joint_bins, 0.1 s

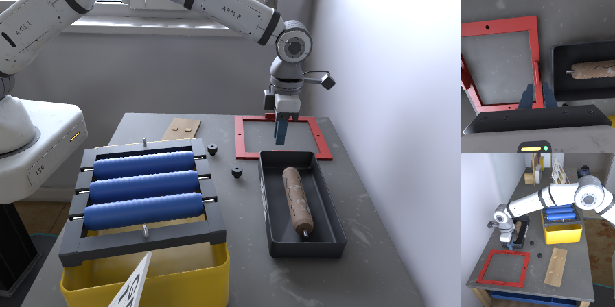R joints -7 50 66 0 65 -3, 734 86 64, -1 0 -100, 17 -99 0, 20. Torso joints 452. Camera 713 -589 482, -11 81 -58, 99 16 3

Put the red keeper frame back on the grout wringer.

128 129 128 128 127 128 45 128
